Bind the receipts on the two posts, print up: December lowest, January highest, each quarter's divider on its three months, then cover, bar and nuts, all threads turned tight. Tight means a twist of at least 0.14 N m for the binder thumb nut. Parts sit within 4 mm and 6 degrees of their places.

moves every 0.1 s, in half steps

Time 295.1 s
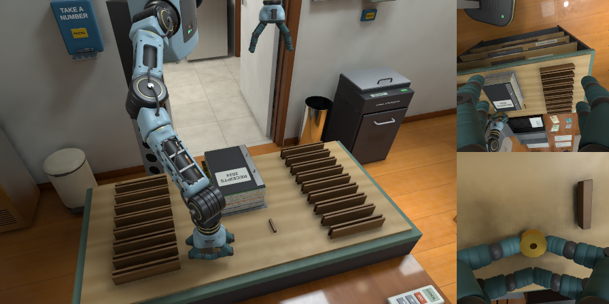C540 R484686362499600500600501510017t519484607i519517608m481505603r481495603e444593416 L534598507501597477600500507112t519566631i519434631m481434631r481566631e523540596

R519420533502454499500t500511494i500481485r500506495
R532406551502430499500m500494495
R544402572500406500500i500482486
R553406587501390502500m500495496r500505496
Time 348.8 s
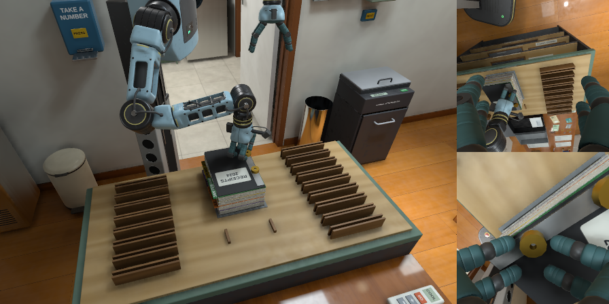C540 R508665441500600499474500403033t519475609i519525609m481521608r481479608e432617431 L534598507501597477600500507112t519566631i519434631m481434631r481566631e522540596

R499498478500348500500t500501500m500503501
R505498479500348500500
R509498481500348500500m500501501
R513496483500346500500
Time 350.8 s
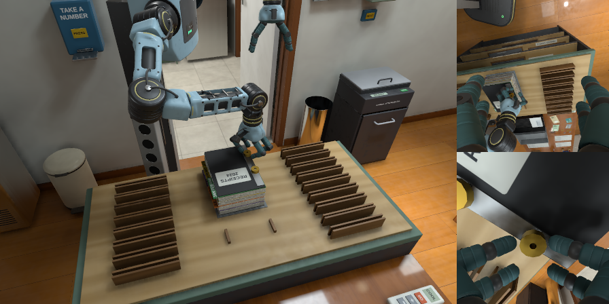C540 R515665443499600500416500554030t519476609i519523609m481524609r481477609e445595417 L534598507501597477600500507112t519566631i519434631m481434631r481566631e522540596

R476498508500346500500
R478498504500370500500t500510500i500495500m500489500r500510500
R484498502500416500500
R491498501500460500500t500505500i500495500m500495500r500505500
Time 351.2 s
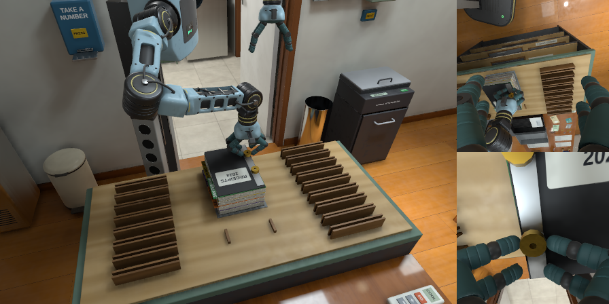C540 R511665444500600499402500482021t519482610i519520609m481517609r481483609e443591415 L534598507501597477600500507112t519566631i519434631m481434631r481566631e522540596

Rt500499499i500495500m500496500r500504500
Rt500507495i500490494m500492494r500508494
Rt500513490i500482486m500484487r500516487
Rt500518485i500478479m500480480r500520480
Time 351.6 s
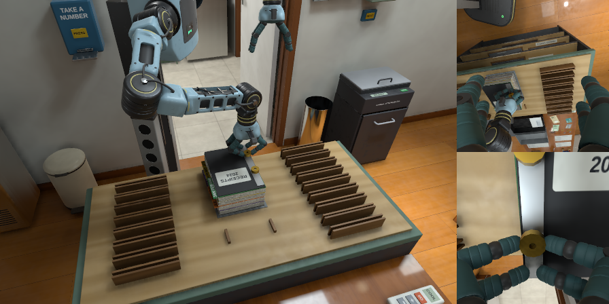C540 R511665444500600499403500476018t519483609i519517609m481509605r481491605e443591415 L534598507501597477600500507112t519566631i519434631m481434631r481566631e522540596

Rt500516487i500480481m500487488r500513488
Rt500515490i500480484m500491495r500508496
Rt500514491i500481485m500493497r500507497
Rt500514492i500482486r500506497
R498494504t500513492i500483487m500494496r500506496
Rt500512492i500484488m500495496r500505496
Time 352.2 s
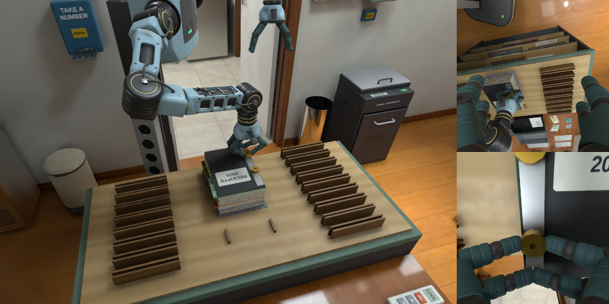C540 R511665444500600500403500476017t519484609i519517609m481505604r481495603e443591415 L534598507501597477600500507112t519566631i519434631m481434631r481566631e522540596

Rt500511493i500485489m500496497r500504497
R495496504t500510494i500486490m500497498r500503498
Ri500487491m500498498r500502499
Rm500498499
R498496504500508500500t500509495i500488492m500498499r500501499
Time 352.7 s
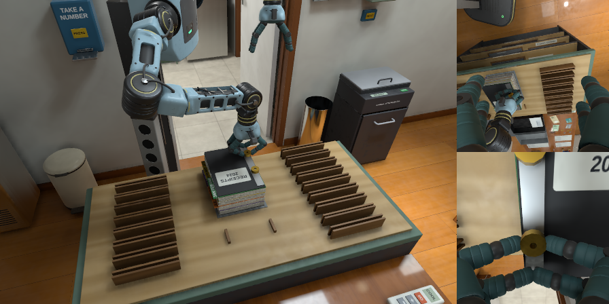C540 R511665444500600500403500476017t519484609i519518609m481506604r481494604e443591415 L534598507501597477600500507112t519566631i519434631m481434631r481566631e522540596

R504496505500548500500m500498499
R512496503500596500500i500489492r500501499
R517496500499634498500m500499499
R519496496499650498500
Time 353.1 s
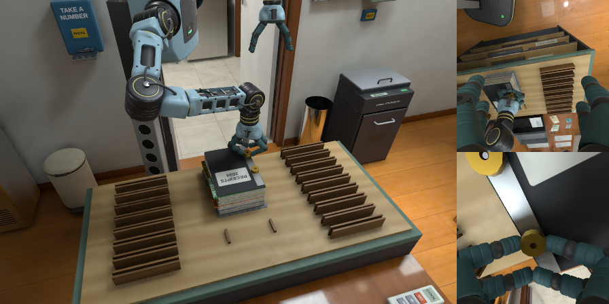C540 R514665444500600500404500528017t519484609i519518609m481506604r481493604e444593416 L534598507501597477600500507112t519566631i519434631m481434631r481566631e522540596

R519498492499656498500
R515496487500656500500
R510496483500658500500
R506496481498656501500e498524511
